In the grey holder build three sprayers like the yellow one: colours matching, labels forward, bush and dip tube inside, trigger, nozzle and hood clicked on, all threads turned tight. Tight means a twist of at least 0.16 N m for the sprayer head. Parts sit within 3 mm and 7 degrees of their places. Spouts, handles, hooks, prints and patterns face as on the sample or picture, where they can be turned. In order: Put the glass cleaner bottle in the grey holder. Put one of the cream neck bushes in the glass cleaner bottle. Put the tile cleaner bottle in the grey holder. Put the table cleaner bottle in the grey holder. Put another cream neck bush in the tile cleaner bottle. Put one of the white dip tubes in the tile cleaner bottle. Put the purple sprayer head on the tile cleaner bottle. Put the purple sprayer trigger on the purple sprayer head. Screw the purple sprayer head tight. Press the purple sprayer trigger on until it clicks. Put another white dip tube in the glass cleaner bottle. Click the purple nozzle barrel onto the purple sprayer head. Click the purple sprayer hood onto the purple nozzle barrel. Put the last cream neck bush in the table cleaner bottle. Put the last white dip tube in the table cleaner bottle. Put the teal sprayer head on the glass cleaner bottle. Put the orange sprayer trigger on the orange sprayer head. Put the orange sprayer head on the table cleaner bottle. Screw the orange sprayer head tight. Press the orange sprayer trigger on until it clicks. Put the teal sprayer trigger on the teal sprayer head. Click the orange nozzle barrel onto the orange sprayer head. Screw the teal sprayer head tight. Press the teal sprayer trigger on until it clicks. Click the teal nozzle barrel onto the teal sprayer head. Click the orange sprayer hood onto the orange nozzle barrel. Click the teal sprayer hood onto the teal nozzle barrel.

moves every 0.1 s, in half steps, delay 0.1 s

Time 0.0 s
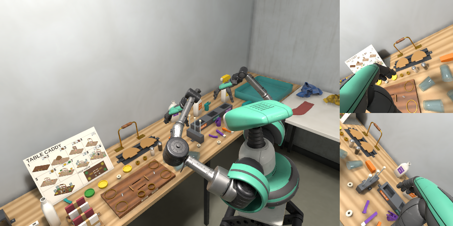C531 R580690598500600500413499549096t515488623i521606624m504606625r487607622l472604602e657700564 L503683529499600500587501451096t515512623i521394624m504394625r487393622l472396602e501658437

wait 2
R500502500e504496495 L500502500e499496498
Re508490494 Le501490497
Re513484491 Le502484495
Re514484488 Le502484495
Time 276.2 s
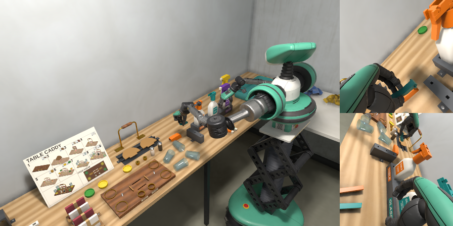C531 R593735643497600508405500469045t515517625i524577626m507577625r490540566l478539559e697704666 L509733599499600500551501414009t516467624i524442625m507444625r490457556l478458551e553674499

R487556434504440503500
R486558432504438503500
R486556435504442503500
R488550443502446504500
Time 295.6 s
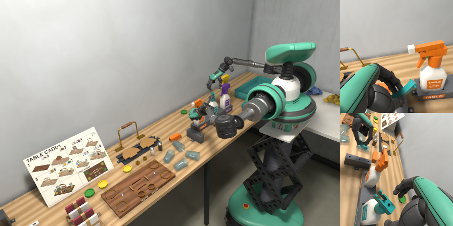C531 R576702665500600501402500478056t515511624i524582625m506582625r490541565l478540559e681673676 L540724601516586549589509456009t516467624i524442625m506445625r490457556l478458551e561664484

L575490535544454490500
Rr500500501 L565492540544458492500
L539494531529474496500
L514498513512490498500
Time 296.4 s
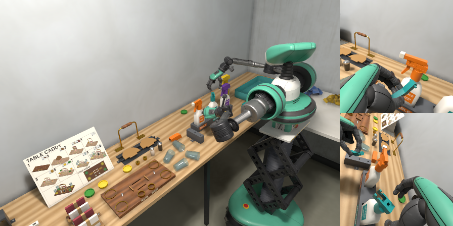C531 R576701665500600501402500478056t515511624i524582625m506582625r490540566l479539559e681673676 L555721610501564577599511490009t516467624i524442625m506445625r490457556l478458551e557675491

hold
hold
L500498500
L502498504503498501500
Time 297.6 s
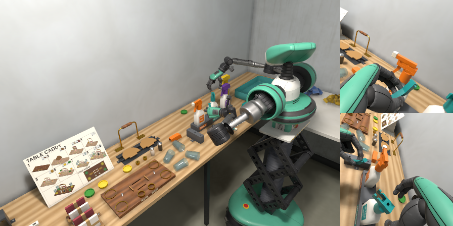C531 R576701665500600501402500478056t515511624i524582625m506582625r490540566l479539559e681672676 L562721623489541590599513506009t516467624i524442625m506445625r490457556l478458551e556694507

L526504540525486505500
L527502542525486505500
L527502547525486505500e537570557
L527502547526488506500e549572553
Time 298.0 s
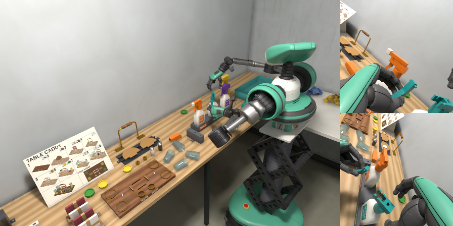C531 R576701665500600501402500478056t515511624i524582625m506582625r490540566l479539559e681672676 L567721631480526594597514517009t516467624i524442625m506445625r490457556l478458551e562708519

L525502546523488506500e553566549
L519502544518490504500e547552545
L514500543511494503500
L508500532506498503500
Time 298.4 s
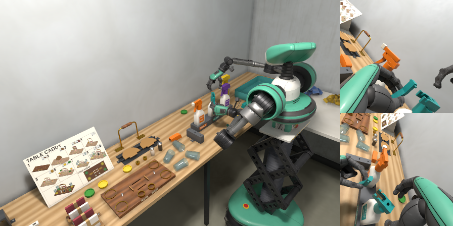C531 R576701665500600501402500478056t515511624i524582625m506582625r490540566l479539559e681672676 L571721641471510595595514527009t516467624i524442625m506445625r490457556l478458551e571719529

L504500516
hold
hold
hold
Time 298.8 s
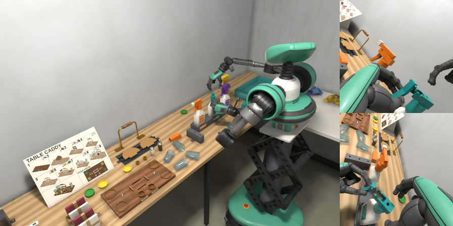C531 R576701665500600501402500478056t515511624i524582625m506582625r490540566l479539559e681672676 L572721644471508595595515528009t516467624i524442625m506445625r490457556l478458551e572720531

R499500498500508500500
R501500497500518500500
R500498496500528500500
R501498493498532501500 L500498500
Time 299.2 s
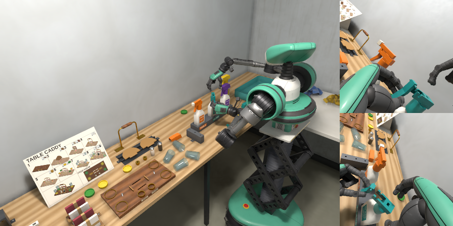C531 R576702664500600501401500490056t515511624i524582625m506582625r490540566l479539559e682672676 L572721644471508595595515528009t516467624i524442625m506445625r490457556l478458551e572720531

R499498494500528500500
R500500496500520500500
R499500498500512500500
R500500500 Lt500483494m499508496
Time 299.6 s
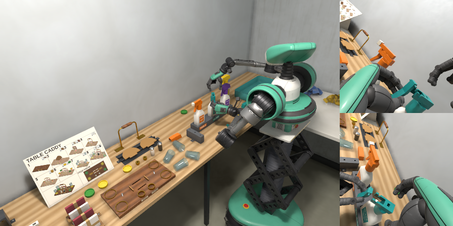C531 R576702663499600500400499506056t515511624i524582625m506582625r490540566l479539559e682671676 L572721644471508595595515528009t516467624i524442625m506445625r490457556l478458551e572720531

hold
hold
L500500504502500499500
L499502512504500498500
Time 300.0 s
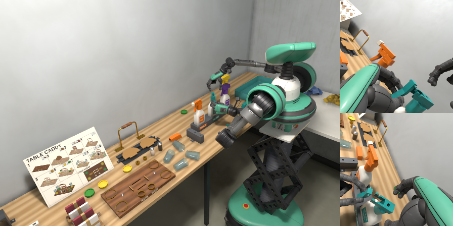C531 R576701663499600500400499506056t515511624i524582625m506582625r490540566l479539559e682671676 L572721644471508595595514528009t515467624i524442625m506444625r490457556l478458551e572720532

L500502516
L501500515
L503498510
L505498504501504502500
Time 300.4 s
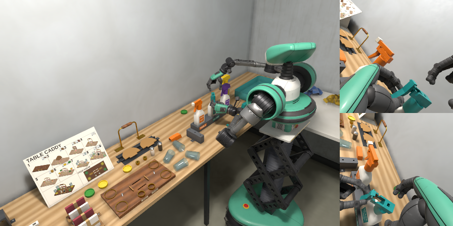C531 R576701663499600500400499506056t515511624i524582625m506582625r490540566l479539559e682671676 L572721648471507596595514528009t515467624i524442625m506444625r490457556l478458551e573721534

L500500500500514500500e493494479
L496500500500524500500e489492458
L492498502500532500500e487488450
L491500505500534500500e494492446
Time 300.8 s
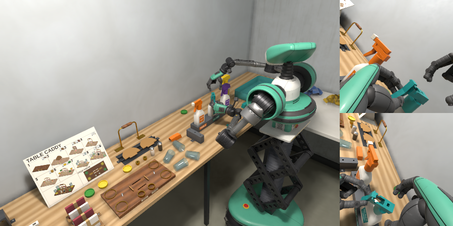C531 R576702663499600500400499506056t515511624i524582625m506582625r490540566l479539559e682671676 L572721648486507599598514513009t515467624i524442625m506444625r490457556l478458551e571719527

L490500510500532500500e503498455
L491500514500528500500e510504468
L495502516500516500500e513508486
L498504513500506500500e516512500
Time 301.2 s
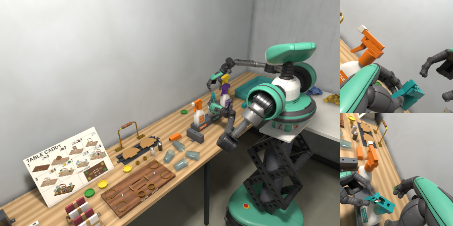C531 R576701663499600500400499506056t515511624i524582625m506582625r490540566l479539559e682671676 L571721651505507600599514494009t515467624i524442625m506444625r490457556l478458551e573720521

L500508509e517514502
L501512502e515514499
L500512500e512510498
L499510498
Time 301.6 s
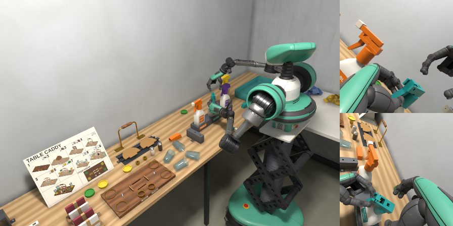C531 R576702663499600500400499506056t515511624i524582625m506582625r490540566l479539559e682671676 L571724652505507600599514494009t515467624i524442625m506444625r490457556l478458551e576722521

L500506500
hold
hold
hold
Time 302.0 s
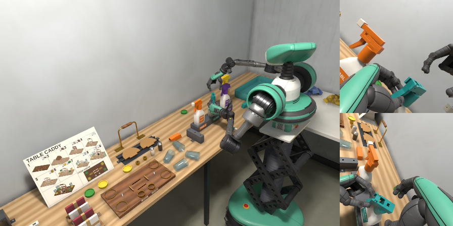C531 R576701663499600500400499506056t515511624i524582625m506582625r490540566l479539559e682671676 L571724652505507600599514494009t515467624i524442625m506444625r490457556l478458551e576722521

R492516502t500505500i500495500m500495500 Lt500492498i500503499m500504498
R485532501 Lt499500500i500501500m500501500e512508496
R482544501t500505500i500495500m500495500 L500502500t500501500i500499500m500499500
R487546500t500504500i500495500m500495500 L500500496t500501500i500498500m500498500e519510492
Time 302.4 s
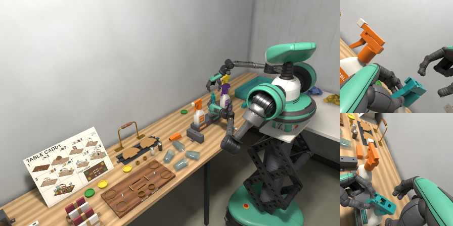C531 R574707663500600500400500506047t515515624i524577625m506578625r490540566l479539559e680673676 L571724652505507600599514494011t516468625i524441626m506443626r490457556l478458551e578723521

R492542502t500504500i500495500m500495500 L499498480t500502500i500498500m500498500e521508475
R497532499t500504500i500495500m500495500 L500496462t500502500i500497500m500497500e522504456
R501518497t500504500i500495500m500495500 L497496452t500508500i500492500m500490500r500502504l501502502e523502449
Rt500504500i500495500m500495500 L499496455t500506500i500492500m500490500r500501503l501503503e523500454
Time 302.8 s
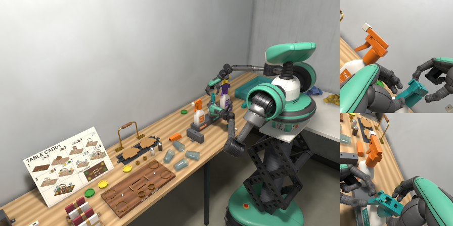C531 R572714664500600500400500506036t515520624i524571625m506571625r490540566l479539559e680676675 L570724645505507600599514494018t515471625i524437625m506439626r490457557l478459551e582724513

Rt500504500i500495500m500495500 L499498473r500502507l500501504e514500472
Rt500504500i500495500m500495500 Ll500501503
Rt500504500i500495500m500495500 Lr500500504
Rt500504500i500495500m500495500 Lr500500502l500500502e513506500
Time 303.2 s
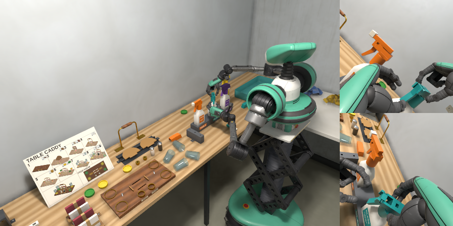C531 R572714664499600500400499506026t515524624i524565625m506565625r490540566l479539559e680676675 L570724642505507600599514494029t515476625i524431625m506431626r490459563l478461556e584724509

Rt500504500i500495500m500495500 Lr500500502l500500502e521510498
Rt500504500i500495500m500495500
R500500500t500504499i500497499m500498499 L499500498r500500502l501500502
Rt501516496i499493498m500494497r500500498l500500499 Lr500501501
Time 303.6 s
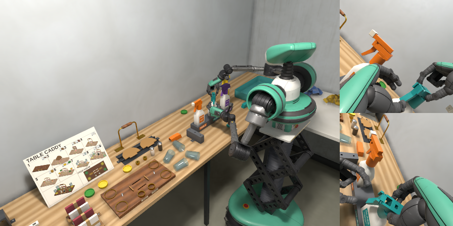C531 R572714664499600500400499506021t515525625i524562626m506562626r490540566l479539559e680676675 L570724642505507600599514494030t515476625i524431625m506431626r490459565l478461558e587726509

Rt502526491i498489495m499490494r500500497l500500497 Ll501500502
Rt503529490i498487495m499488494l501500497 Ll500500501
Rt503529490i497485495m499486494r500500497
Rt503528490r500500497l501501498
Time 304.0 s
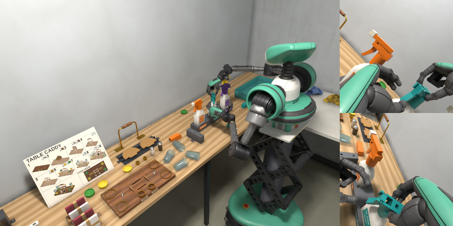C531 R572714664499600500400499506018t515528624i523561625m506561625r490540563l479539556e680676675 L570724642505507600599514494030t515476625i524431625m506431626r490460566l479461559e587726509

R500498500500504500500l500500498
R500498500500520500500r500500497l500500498
R502500499500538500500l500500498
R502500499500546500500r500501497l500501498e493492499
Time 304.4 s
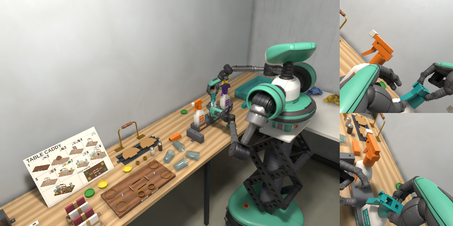C531 R572714664499600500402499520018t515528624i523561626m506561625r490540560l479540554e680676675 L570724642505507600599514494030t515476625i524431625m506431626r490460566l479461559e587726509

R502500499502548499500
R502498499502548499500
R501498497500550500500r499501498l500501498
R499500498500550500500
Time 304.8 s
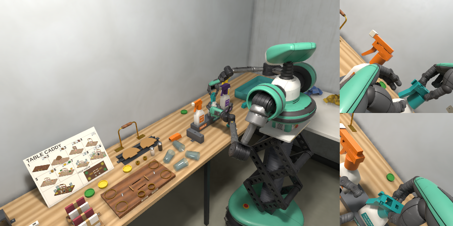C531 R573714664499600501415499552018t513528624i523561626m506562625r490541558l479541552e676675674 L570724642505507600599514494030t515476625i524431625m506431626r490460566l479461559e587726509

R500500500500548500500
R502498499500538500500i499487495r500501499
R502500499500526500500t508528490e481492494
R502500499499522498500
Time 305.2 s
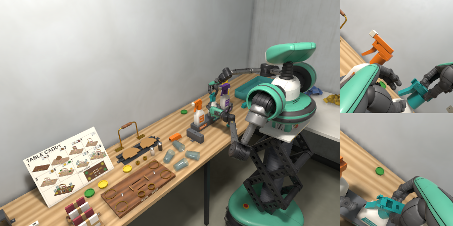C531 R573714664499600501432498574018t510528624i524559625m506563626r490542556l478541551e671675672 L570724642505507600599514494030t515476625i524431625m506431626r490460566l479461559e587726509

R502500499499522498500t510528490m499484493r500501500
R501500497500520500500
R501500497500520500500t511529489
R502500499499516498500
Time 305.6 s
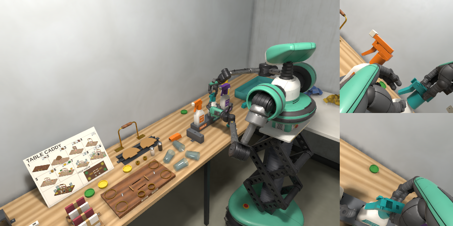C531 R573714663499600501444499583018t510528624i524559625m506563626r490543556l478541551e668675671 L570724642505507600599514494030t515476625i524431625m506431626r490460566l479461559e587726509

R500500500499510498500t512529489m499483492
R500500500500508500500
R502500499500508500500t513529489
R502498499500508500500
